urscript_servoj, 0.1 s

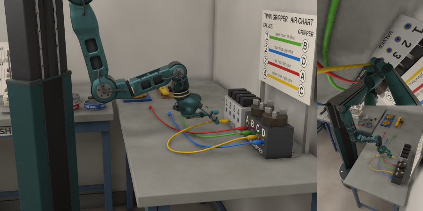R joints -34 4 104 1 -96 -2, 459 263 53, 64 47 -61, 49 36 79, 21, tips 0 35 135, 9 5 158, -9 5 158. Torso joints 722. Base. Camera 909 -1158 526, -41 87 -27, 90 43 -1
servoj([-0.5923, 0.0780, 1.8183, 0.0127, -1.6766, -0.0363])
rq_move(219)
set_thumb([0.000, 0.035, 0.135])
set_index([0.009, 0.005, 0.158])
set_middle([-0.009, 0.005, 0.158])
set_torso([0.722])
set_base([0.000, 0.000, 0.0000])

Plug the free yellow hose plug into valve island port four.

servoj([-0.5910, 0.0756, 1.8149, 0.0133, -1.6514, -0.0377])
rq_move(245)
set_thumb([0.000, 0.036, 0.135])
set_index([-0.001, -0.001, 0.153])
set_middle([0.003, -0.002, 0.152])
